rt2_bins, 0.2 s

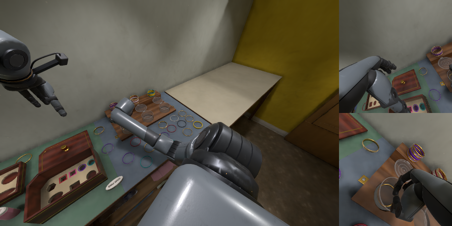R 613 -308 52, -17 -1 -99, 95 -25 -16, 0, tips 18 38 107, 25 55 109, 6 44 68, -13 42 60. L 592 -80 383, 0 0 -100, -100 0 0, 96, tips 17 13 122, 29 -106 123, 6 -107 125, -18 -107 121. Base. Head -54 43. Camera 99 -67 630, 43 -59 -68, -81 -59 0

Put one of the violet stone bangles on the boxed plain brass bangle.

0 128 128 128 128 128 128 245 128 124 129 129 131 128 128 128 131 128 127 131 128 128 128 128 128 128 0 128 128 128 128 128 128 128 128 128 128 128 128 128 128 128 128 128
